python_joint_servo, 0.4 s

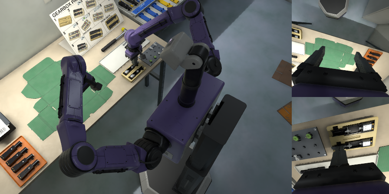R joints 123 43 38 104 -51 -70 70, 500 -246 34, 0 0 -100, 11 99 0, 2. L joints 152 44 54 107 96 111 -166, 427 189 309, 0 0 -100, 0 100 0, 94. Torso joints 687. Base. Camera -108 499 1260, 29 -41 -86, -82 -57 0
right.servo_j([2.147, 0.749, 0.666, 1.808, -0.897, -1.214, 1.217])
right.gripper.move(0.002)
left.servo_j([2.647, 0.761, 0.938, 1.865, 1.680, 1.931, -2.906])
left.gripper.move(0.094)
torso.move(0.687)
base.move(0.000, 0.000, 0.000)

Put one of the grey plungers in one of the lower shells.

right.servo_j([2.146, 0.748, 0.665, 1.807, -0.899, -1.212, 1.217])
right.gripper.move(0.017)
